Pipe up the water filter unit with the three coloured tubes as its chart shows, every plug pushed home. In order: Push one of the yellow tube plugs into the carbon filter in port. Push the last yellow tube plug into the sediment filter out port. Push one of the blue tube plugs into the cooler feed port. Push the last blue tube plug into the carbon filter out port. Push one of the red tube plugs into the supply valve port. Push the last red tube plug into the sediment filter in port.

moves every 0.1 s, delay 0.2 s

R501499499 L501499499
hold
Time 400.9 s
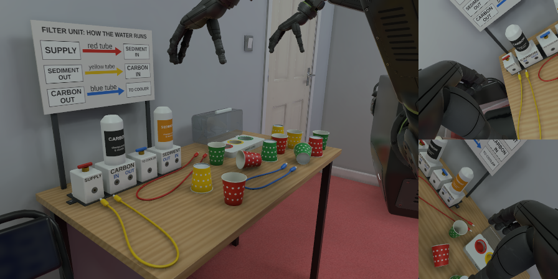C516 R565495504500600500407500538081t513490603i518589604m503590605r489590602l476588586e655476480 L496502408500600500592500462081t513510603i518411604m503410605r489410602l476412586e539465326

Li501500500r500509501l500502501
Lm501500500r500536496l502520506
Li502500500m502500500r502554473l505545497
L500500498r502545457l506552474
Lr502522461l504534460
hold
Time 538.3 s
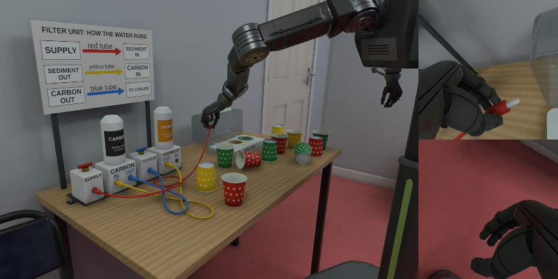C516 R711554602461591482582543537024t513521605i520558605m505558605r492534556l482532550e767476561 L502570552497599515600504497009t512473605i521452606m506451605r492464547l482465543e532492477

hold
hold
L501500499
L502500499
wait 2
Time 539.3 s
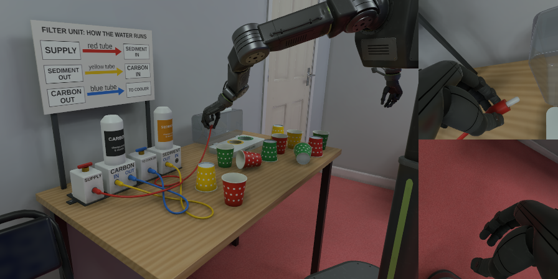C516 R711554602461591482582543537024t513521605i520558605m505558605r492534556l482532550e767476561 L503570552497599515600504497009t513473605i521452606m506451605r492464547l482465543e532492477

L480455478
L475452472t503481493i497512494
L472452468t504479492i496513494m499508496
L473453465500498499500t504477491i496514494m499509496
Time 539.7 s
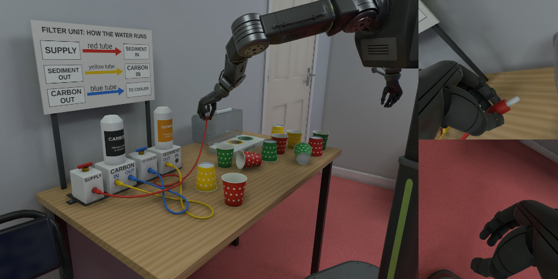C516 R711554602461590482582543537024t513521605i520558605m505558605r492534556l482532550e767476561 L497557545497599515600504498009t513473605i521452606m506451605r492464547l482465543e530484469

L477457461501496499500t503482494i497511496m499507497
L486464456502493498500m500506497
L494471451503489497500t502481493i499512495
L505479445504485496500t502479492i499514495m500507496
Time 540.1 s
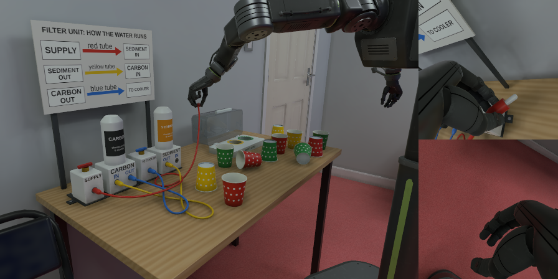C516 R711554602461591482582543537024t513521605i520558605m505558605r492534556l482532550e767476561 L489542533497599516600503501009t514473605i519451606m505452605r492464547l482465543e531474456

L514486440504481495500t503477491i498515494m499508496
L520491436505479494500t503476490m499509495e521474457
L523494435505478493500e524474459
L524496435506477493500e527475460
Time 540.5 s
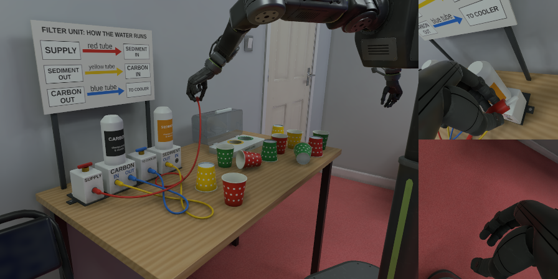C516 R711554602461591482582543537024t513521605i520558605m505558605r492534556l482532550e766476561 L492537515498598521598498520009t513473605i519451606m505451605r492464547l482465543e536465443

L523498438505477493500e528475463
L519504445505478494500
L514512455504480495500
L506523469503483496500
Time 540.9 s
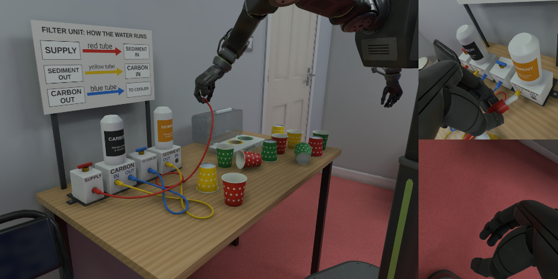C516 R711554602461591482582542537024t513521605i520558605m505558605r492534556l482532550e766476561 L499536495499596527590489543009t513473605i518451606m505452605r492464547l482465543e545457431

L499533482502485497500t501480493i499513495m500507497
L492542495502486498500t501483494i499512495m500506497
L487549505501487499500t501481493i499513495m500507497
L485553510501488499500t502479492i498514495m500509496
